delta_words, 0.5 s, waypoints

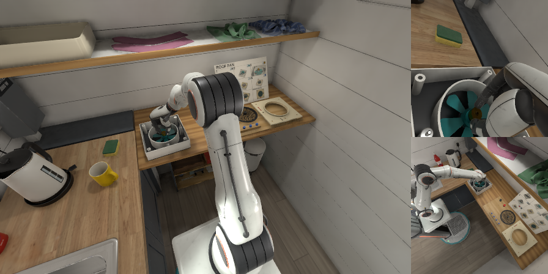R -240 656 658, 0 100 -1, -91 0 41, 9, tips 17 46 176, 24 89 178, 10 63 99, -14 58 89, -31 58 80. Camera 725, 0 73 69, 100 0 0

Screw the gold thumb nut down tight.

R right 0 tipaway 0 open 5t495497500i505503500m500500500r500500500l501500499
